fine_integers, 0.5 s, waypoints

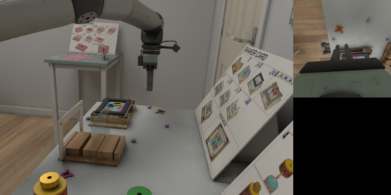R 570 -433 97, -6 -2 -100, -100 -5 6, 16. Base. Camera -276 -504 342, 94 9 -32, 11 -99 5
56959,-43334,9733,22321,-21300,-479,1635,0,0,0

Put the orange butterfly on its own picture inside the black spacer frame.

57314,-47937,7309,17597,-22612,2761,1635,-4,0,0
